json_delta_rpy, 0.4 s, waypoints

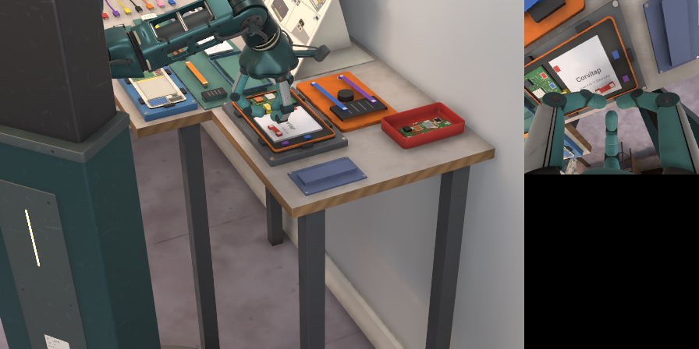R 294 -149 62, 0 0 -100, -100 9 0, 18, tips 0 -17 137, 15 8 136, -15 9 137. Base. Camera -898 -745 836, 74 38 -56, 44 -90 -4

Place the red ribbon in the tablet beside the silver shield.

{"arm": {"position": {"x": 4.9, "y": -11.2, "z": -23.5}, "rotation": {"roll": -0.1, "pitch": 0.1, "yaw": -0.1}, "thumb": {"thumb_x": 0.0, "thumb_y": 0.1, "thumb_z": 0.0}, "index": {"index_x": 0.3, "index_y": 0.0, "index_z": 0.2}, "middle": {"middle_x": 0.1, "middle_y": -0.1, "middle_z": 0.1}}, "base": {"forward": -0.1, "left": 0.0, "turn_left": 0.0}}
